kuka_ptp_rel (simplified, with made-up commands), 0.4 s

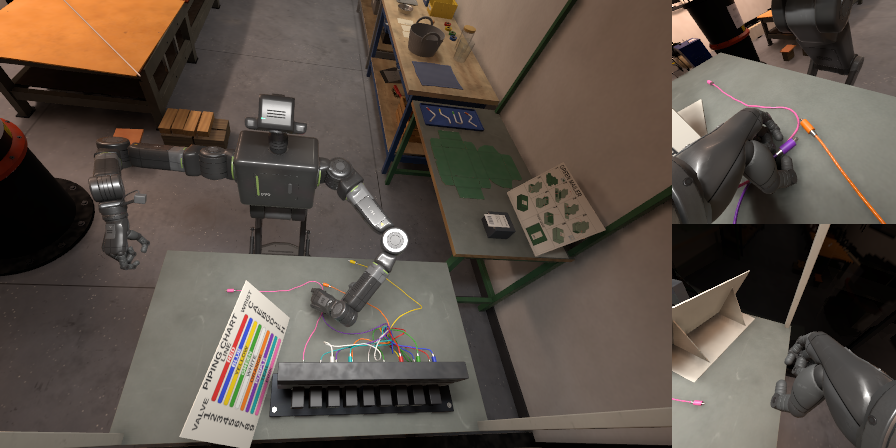R joints 112 95 -85 122 93 -72 45, 374 -372 1163, 7 36 -93, 98 -17 0, 15, tips 17 26 106, 17 68 108, 7 43 74, -10 40 66, -22 39 60. L joints 80 41 -109 80 127 -79 -86, 359 213 850, -30 18 -94, 50 87 1, 14, tips 17 -26 107, 17 -68 108, 7 -43 74, -10 -40 66, -22 -39 59. Torso joints 339. Base. Camera 822 65 2057, -56 14 -81, 3 99 15

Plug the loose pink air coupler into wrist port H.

R: PTP_REL {A1 -0.14, A2 0.07, A3 -0.18, A4 0.06, A5 -0.12, A6 0.25, A7 -0.03}
R: GRIP(14.8)
L: PTP_REL {A1 3.74, A2 -0.21, A3 0.40, A4 0.82, A5 1.90, A6 -2.52, A7 2.14}
L: GRIP(13.8)
SET_torso({t1 1.4})
